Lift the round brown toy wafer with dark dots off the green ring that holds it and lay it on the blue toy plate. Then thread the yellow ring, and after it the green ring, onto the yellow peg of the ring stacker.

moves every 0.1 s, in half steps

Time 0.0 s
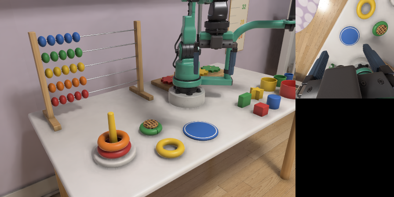C524 R540550397500600500401500517076

hold
R490504504
R477510510
R458522517
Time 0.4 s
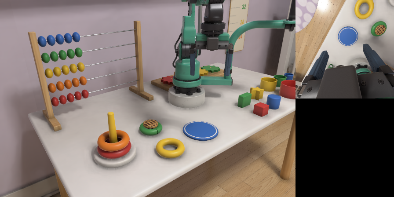C524 R537551398500600500401500517076

R443534521
R433548525
R429558526
R427564526
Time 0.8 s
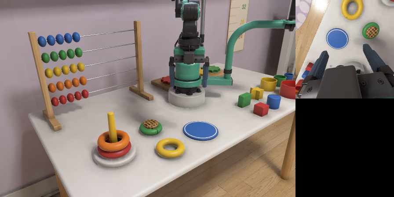C524 R523562403500600500402500517076

R428566528
R430568528
R429570526
R433568525
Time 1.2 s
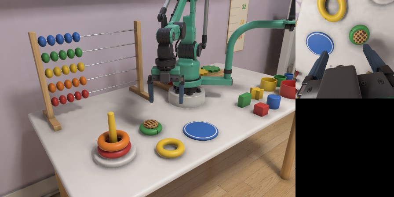C524 R508576409500600500401501517076

R439564524
R447554521
R458542515
R475524508
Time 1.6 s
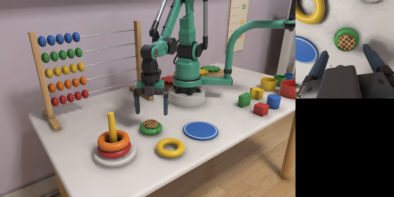C524 R498587413500600500401500517076

R490510504
hold
hold
R500514500
R500528500
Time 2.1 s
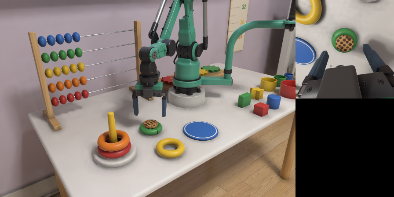C524 R498588414500600500401500517076

R500536500
R502534500
R502526500
R500516500
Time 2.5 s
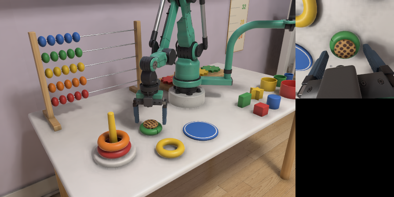C524 R498595414500600500402500517076

hold
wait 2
R500500500500500500466
hold
hold
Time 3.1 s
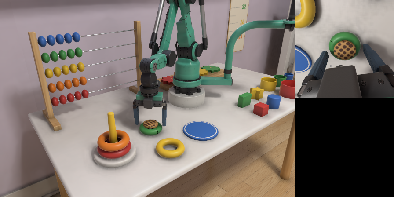C524 R498596414500600500402500517076

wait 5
R500500500500500500494
hold
hold
R500486500
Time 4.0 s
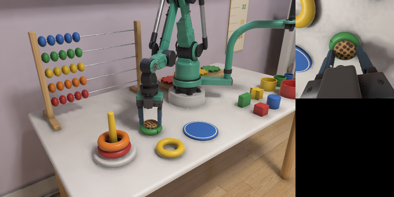C524 R498596414500600500402500517046

R504472499
R522468498
R544474497
R568486495
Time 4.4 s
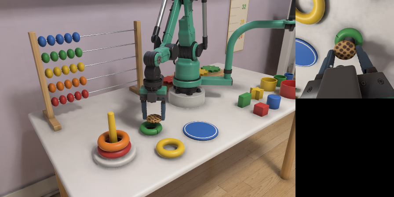C524 R502590413500600500401500517046

R586496494
R594506495
R598510494
R596512495
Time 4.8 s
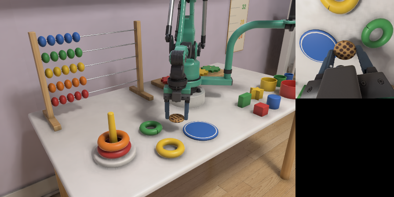C524 R521590412499600500401499517046

R588514494
R570514495
R552512496
R528506499
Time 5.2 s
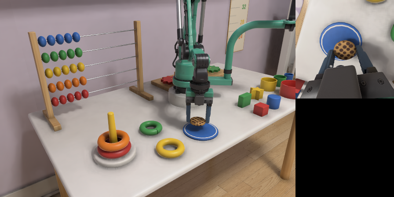C524 R536593410500600500401500517046

R510502500
hold
hold
R500510498
R500520498
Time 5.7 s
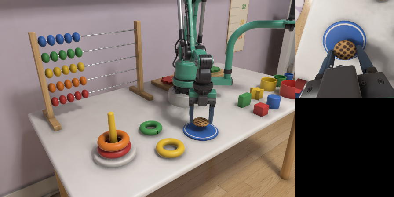C524 R537594410500600500402500517046

R500522498
R500520500
R500516500
R500510500500500500512
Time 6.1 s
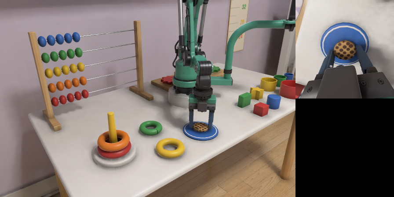C524 R537598410500600500402500517046

hold
hold
hold
hold
